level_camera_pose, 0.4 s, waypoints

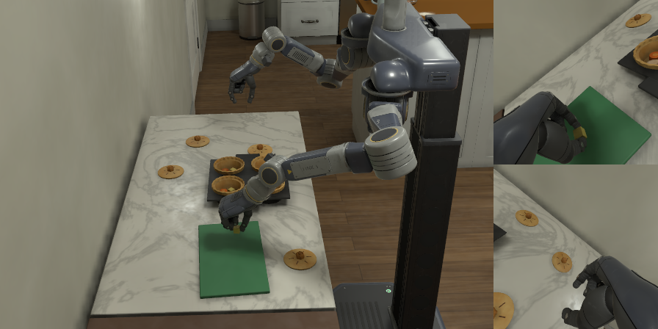R -45 868 1983, 0 100 1, -100 0 0, 21, tips 15 21 125, 16 72 125, 6 43 74, -10 40 66, -21 39 60. L -60 963 1362, 2 99 13, 99 0 -17, 5, tips 15 -32 124, 16 -59 126, 7 -44 68, -9 -40 60, -21 -39 55. Base. Camera 1021, -2 49 87, 100 3 0
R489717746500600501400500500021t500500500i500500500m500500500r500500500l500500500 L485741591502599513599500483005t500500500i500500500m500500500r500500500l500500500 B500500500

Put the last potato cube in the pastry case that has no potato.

R489717746500600500400500500021 L493735612505599513593500464000t501493498i501508498m500499497r499499498l500499499
